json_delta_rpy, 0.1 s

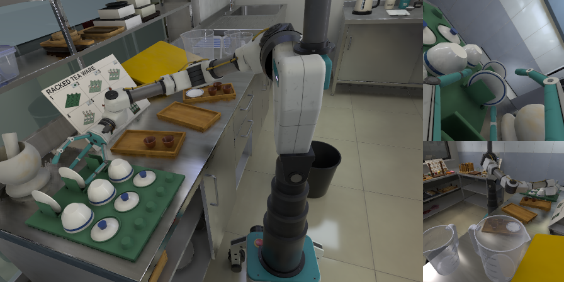R 723 58 932, 24 95 -22, 91 -14 40, 117, tips 0 -65 199, 56 33 199, -57 33 200. Base. Camera 147 618 1475, 13 -80 -59, -99 -10 -9

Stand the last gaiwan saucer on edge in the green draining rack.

{"arm": {"position": {"x": -1.9, "y": -4.3, "z": 11.5}}}
